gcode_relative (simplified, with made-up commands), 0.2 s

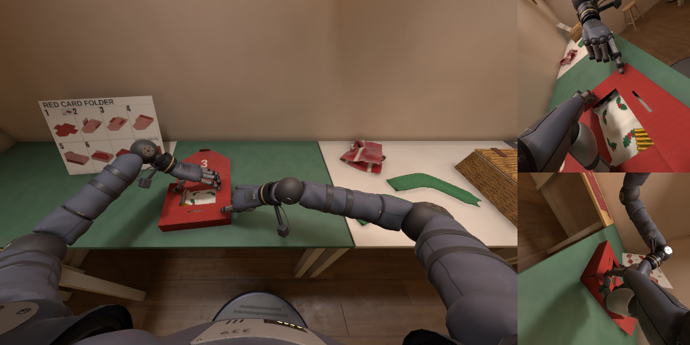R 436 87 47, 38 25 -89, -21 96 18, 0, tips 32 78 94, 29 112 120, 5 41 64, -10 37 59, -22 38 55. L 495 261 40, 0 0 -100, -16 99 0, 96, tips 15 36 106, 21 -130 107, 4 -130 108, -13 -131 104, -31 -125 83. Base. Camera 127 5 580, 66 4 -75, 6 -100 0

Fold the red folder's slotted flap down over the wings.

T1 M100 (index) -0.1 -1.2 1.1
T2 G91 G1 X2.7 Y0.1 Z11.6
T2 M100 (middle) -0.1 -0.6 -1.2
